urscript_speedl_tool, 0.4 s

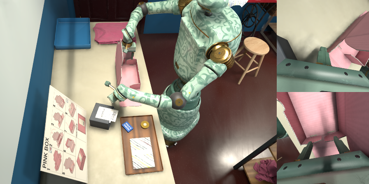R 16 1051 1107, -1 100 0, -99 -1 -12, 71. L -45 1059 779, -23 83 51, 73 -20 65, 0. Base. Camera 1123, 8 79 61, 100 -10 0

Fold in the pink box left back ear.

speedl(in_tool([0.000, 0.000, 0.000, 0.00, 0.00, 0.00]), a=5) # right
rq_move(87) # right
speedl(in_tool([0.013, 0.028, 0.067, -0.18, 0.10, 0.48]), a=5) # left
rq_move(255) # left
set_base([0.000, 0.000, 0.000])
